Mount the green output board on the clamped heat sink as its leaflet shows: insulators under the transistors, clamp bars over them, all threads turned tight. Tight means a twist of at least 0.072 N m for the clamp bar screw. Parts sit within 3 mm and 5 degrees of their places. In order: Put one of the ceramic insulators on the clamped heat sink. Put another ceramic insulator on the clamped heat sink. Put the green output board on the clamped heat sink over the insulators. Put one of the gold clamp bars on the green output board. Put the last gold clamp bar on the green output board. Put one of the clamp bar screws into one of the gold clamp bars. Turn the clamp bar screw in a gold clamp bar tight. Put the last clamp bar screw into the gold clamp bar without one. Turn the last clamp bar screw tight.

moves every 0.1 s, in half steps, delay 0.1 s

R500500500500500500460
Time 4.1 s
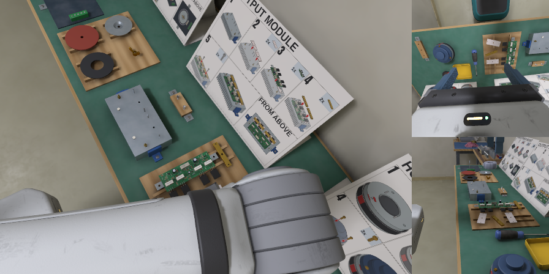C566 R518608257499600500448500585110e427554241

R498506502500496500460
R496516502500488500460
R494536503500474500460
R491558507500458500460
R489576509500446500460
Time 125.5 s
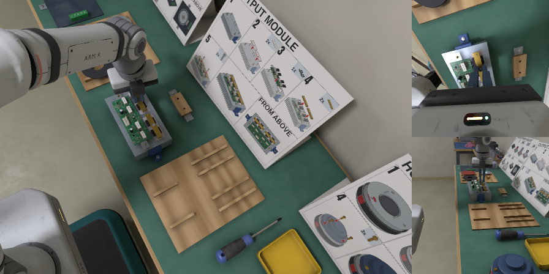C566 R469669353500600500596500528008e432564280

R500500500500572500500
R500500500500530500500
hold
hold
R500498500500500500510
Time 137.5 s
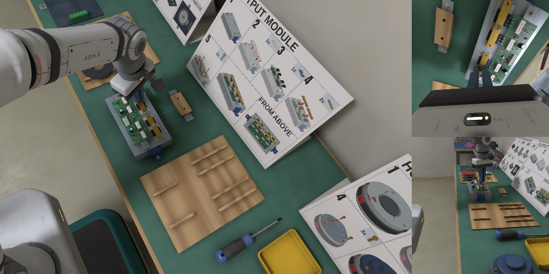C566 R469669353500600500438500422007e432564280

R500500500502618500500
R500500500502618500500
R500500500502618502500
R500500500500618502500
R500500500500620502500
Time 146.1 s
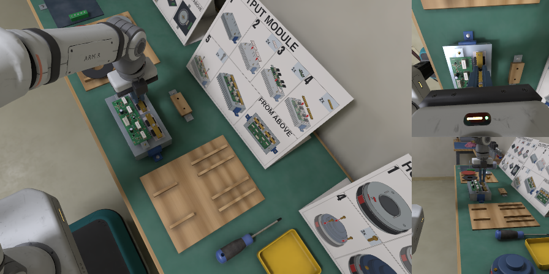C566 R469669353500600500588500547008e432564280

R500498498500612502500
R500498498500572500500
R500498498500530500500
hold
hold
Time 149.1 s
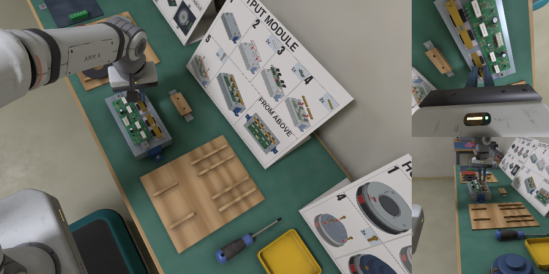C566 R469668353500600500406500465013e432564280

R500500500500380500500
R500498500500380500500
R500498500500382498500
R500500500500382498500
R500502498500382500500
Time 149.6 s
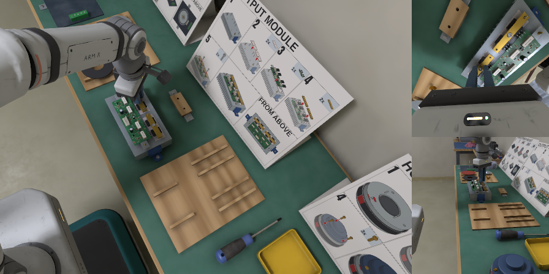C566 R469668353500600500483500401013e432564280

R500502498500382500500
R500502500500382498500
R500500500500388498487
R500500500500428500500
R500500500500470500500
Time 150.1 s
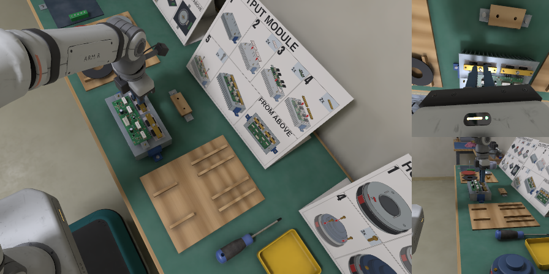C566 R469669353500600500574500432012e432564280

hold
R500500500500508500500
R500500500500548500500
R500500500500590500500
R500500500500612500500
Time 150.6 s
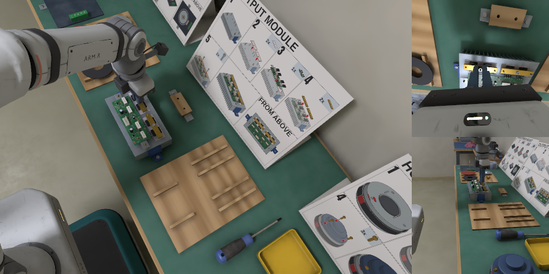C566 R469669353500600500562500422008e432564280

R500500500500618502500
R500500500500618502500
R500500500500618502500
R500500498500618500500
R500500498500620500500
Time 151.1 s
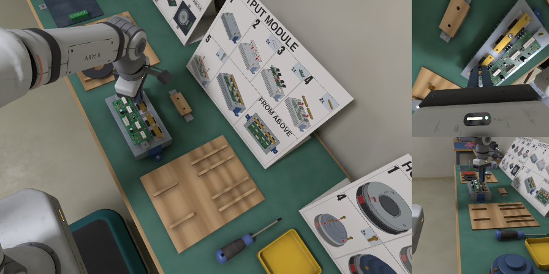C566 R469669353500600500465500406008e432564280

R500500498500620500500
R500500498500618500500
R500500498502618500500
R500500498502618502500
R500500498500618502500
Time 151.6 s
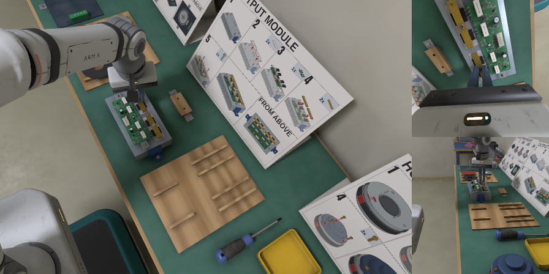C566 R469669353500600500401501483008e432564280

R500500498500618502500
R500500498500620502500
R500500498500620502500
R500500498500618502500
R500500498500618502500
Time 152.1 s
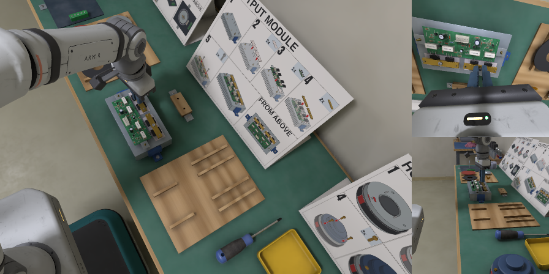C566 R469669353500600500436500577008e432564280

R500500498500618500500
R500500498500620500500
R500500500500618500500
R500500500502618502500
R500500500502618502500
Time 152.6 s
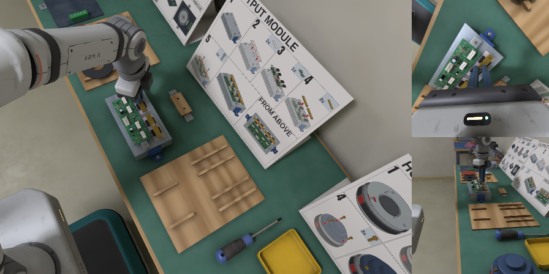C566 R469669353500600500534500594008e432564280

R500500500500620502500
R500500500500620500500
R500500500500618500500
R500500500500618500500
R500500500500612500500
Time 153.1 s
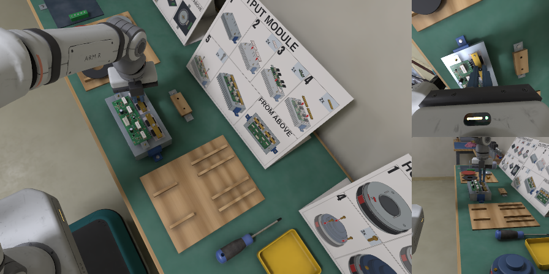C566 R469669353500600500598500518008e432564280

R500500500500572500500
R500500500500530500500
hold
hold
R500500500502498500510
